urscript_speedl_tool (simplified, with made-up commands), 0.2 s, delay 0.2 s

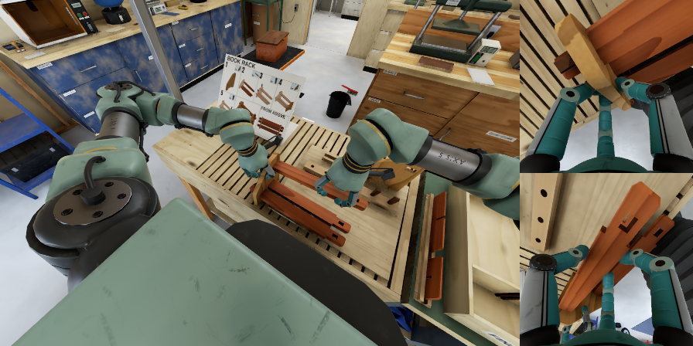R 216 456 259, 2 100 7, -59 7 -81, 41, tips 0 -35 147, 20 15 144, -20 15 145. L 9 498 358, 28 95 12, 79 -16 -59, 7, tips 0 21 146, 6 -5 145, -4 -5 145. Base. Camera 613, 0 81 59, 100 0 0

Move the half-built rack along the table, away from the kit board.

right: speedl(in_tool([-0.002, 0.000, 0.005, 0.00, -0.02, 0.01]), a=5)
right: rq_move(206)
right: set_thumb([0.000, -0.059, 0.019])
right: set_index([0.008, 0.038, 0.010])
right: set_middle([-0.005, 0.022, 0.005])
left: speedl(in_tool([-0.003, -0.006, 0.002, -0.04, 0.02, -0.01]), a=5)
left: rq_move(200)
left: set_thumb([0.000, 0.000, 0.000])
left: set_index([0.000, 0.000, 0.000])
left: set_middle([0.000, 0.000, 0.000])
set_base([0.000, 0.000, 0.00])
